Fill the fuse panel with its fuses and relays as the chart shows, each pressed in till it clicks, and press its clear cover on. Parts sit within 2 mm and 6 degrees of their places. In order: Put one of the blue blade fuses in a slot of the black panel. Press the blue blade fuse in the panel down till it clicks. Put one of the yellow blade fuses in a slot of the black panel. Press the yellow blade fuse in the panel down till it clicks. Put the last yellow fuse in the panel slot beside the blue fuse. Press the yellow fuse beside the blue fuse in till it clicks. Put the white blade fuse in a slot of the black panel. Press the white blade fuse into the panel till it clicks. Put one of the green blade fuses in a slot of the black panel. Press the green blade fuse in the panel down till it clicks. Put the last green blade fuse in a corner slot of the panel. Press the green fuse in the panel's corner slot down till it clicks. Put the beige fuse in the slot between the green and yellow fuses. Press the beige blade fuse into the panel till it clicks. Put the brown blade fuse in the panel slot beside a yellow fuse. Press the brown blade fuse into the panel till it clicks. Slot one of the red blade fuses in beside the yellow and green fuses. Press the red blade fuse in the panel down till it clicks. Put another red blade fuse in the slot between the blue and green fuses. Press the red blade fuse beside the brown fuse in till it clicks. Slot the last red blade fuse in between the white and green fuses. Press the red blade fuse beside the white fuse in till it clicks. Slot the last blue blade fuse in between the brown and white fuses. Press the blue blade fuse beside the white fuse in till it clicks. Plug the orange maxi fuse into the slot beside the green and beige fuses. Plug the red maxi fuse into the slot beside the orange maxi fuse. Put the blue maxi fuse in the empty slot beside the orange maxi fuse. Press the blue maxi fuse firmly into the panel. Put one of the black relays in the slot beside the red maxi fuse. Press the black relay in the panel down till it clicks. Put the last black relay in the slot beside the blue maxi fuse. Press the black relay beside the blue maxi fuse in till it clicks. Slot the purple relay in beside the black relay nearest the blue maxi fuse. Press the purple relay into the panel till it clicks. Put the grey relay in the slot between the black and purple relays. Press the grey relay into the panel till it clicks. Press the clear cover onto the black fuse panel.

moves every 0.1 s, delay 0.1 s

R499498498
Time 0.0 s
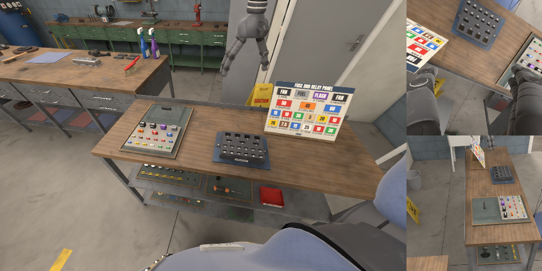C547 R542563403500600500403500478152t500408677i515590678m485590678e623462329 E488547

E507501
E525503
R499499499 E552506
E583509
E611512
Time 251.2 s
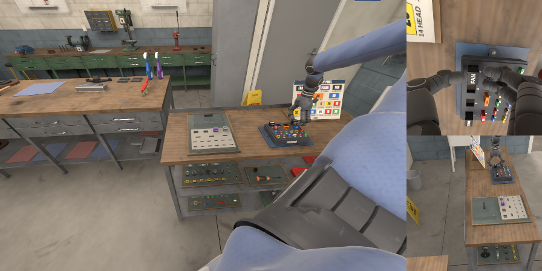C541 R644637443500600496512496401034t500471659i515527660m485527660e644497345 E463540

hold
R500488498
R500479498
R499481494499500500500
R499491489497501499500
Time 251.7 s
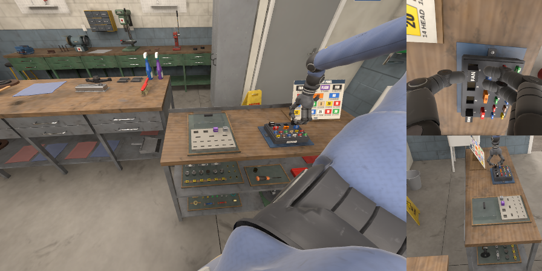C541 R644633443500600496512497401034t500471659i515527660m485527660e643494344 E463540

R500499485497502499500
R501501483497502499500
R501502487
R500503494
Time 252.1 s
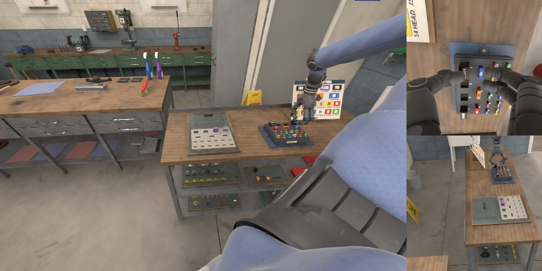C541 R644631437501600492510492401034t500471659i515527660m485527660e643492343 E463540

R499505498
R500506499
R500508499
R501510498
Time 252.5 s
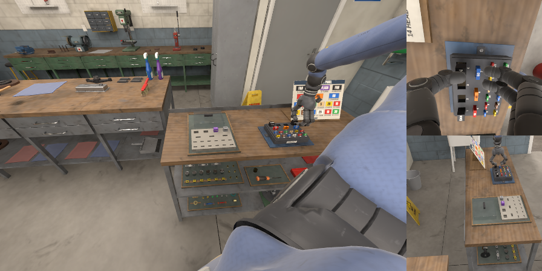C541 R644633437501600492509492401032t500473657i515527660m485527660e643493343 E463540

R500510498t500497502
R500512498t500496504
R500514497t500495505
R500515497t500494506
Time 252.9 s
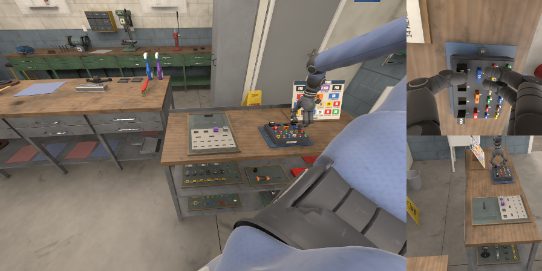C540 R645635438501600494509494401030t500475654i515527660m485527660e644495344 E463540

R499514496t500493507
Rt500493508
Rt500492509
hold
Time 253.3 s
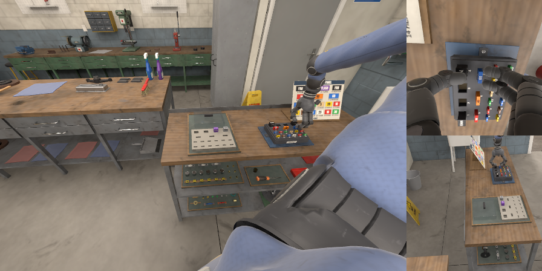C540 R645636438501600495509494401031t500474654i515527660m485527660e645495344 E463540

R499510496t500491510
R499503496
R497495496t500491510
R486487497t500491508
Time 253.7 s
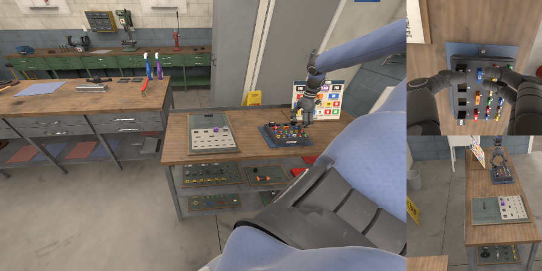C540 R645635437501600494509494401032t500472658i515527660m485527660e645494343 E463540

R473482498
R461485498t500499500
R453491497t500505495
R449497497500500501500t500507494
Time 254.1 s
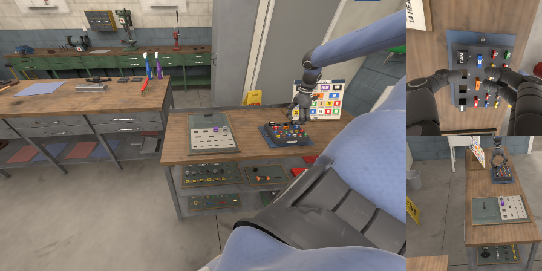C541 R632630436501600492509492401040t500465665i515527660m485527660e641490343 E463540

R448499497501500501500t500505495
R448500498
R447499498
R446499498
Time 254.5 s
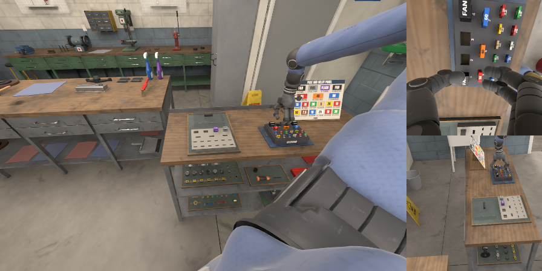C541 R609630435501600493509493401034t500471659i515527660m485527660e639492347 E463540

R447499497501500501500
R447498497
R447498498
R447499498
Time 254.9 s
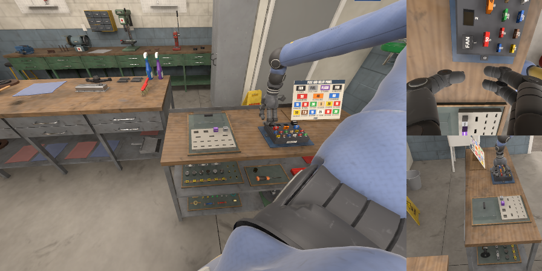C541 R586629434501600494509494401034t500471659i515527660m485527660e635495354 E463540

R447499498501500501500
R447499498e479502522
R447498497
R447498497
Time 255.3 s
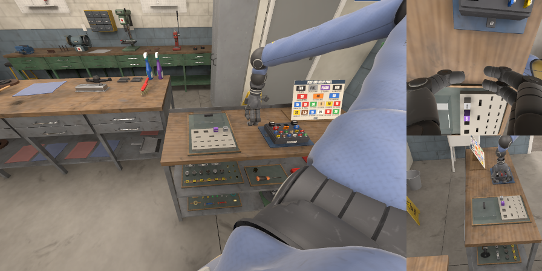C541 R566630434501600495509495401034t500471659i515527660m485527660e628496361 E463540

R447498498501500501500
R447499498
R447499497
R449498497501500501500
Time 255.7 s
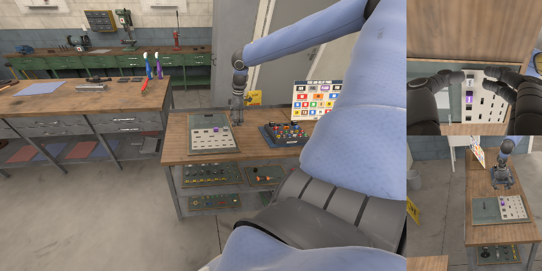C541 R540630433502600496509495401034t500471659i515527660m485527660e610492372 E463540

R452499498
R460508498
R471517499
R485519499
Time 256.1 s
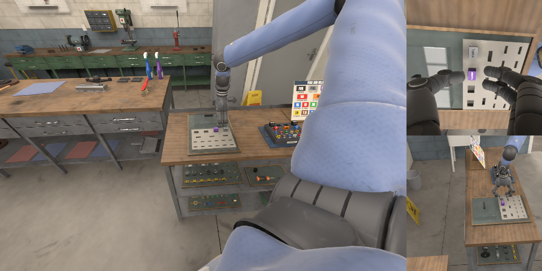C541 R522633432502600496509496400034t500471659i515527660m485527660e596491380 E463540

R495516499
R500508499
hold
hold
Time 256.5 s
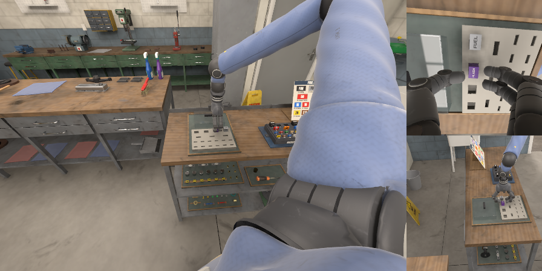C541 R519639432501600496509496400034t500471659i515527660m485527660e594493381 E463540

hold
hold
hold
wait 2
R501499498
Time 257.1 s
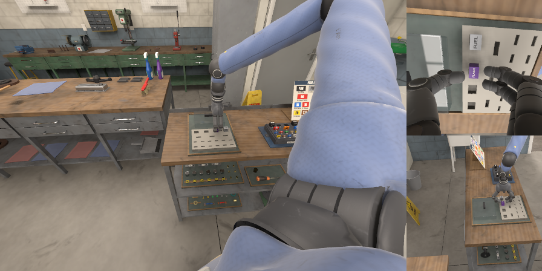C541 R519639432501600496509496400034t500471659i515527660m485527660e595493381 E463540

hold
hold
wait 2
R499500499500499500500
R500503499
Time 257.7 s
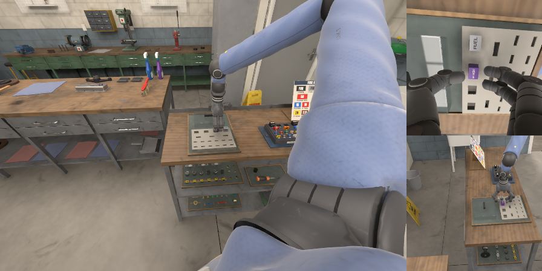C541 R519639432501600496510496401034t500471659i515527660m485527660e595493381 E463540

R500506499
R500506499
R499505498
R499504498
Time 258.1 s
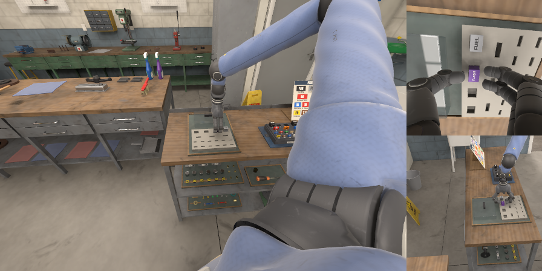C541 R519642432501600496510496401034t500471659i515527660m485527660e594495382 E463540

R500504498
hold
hold
Rt500503500i500496500m500495500
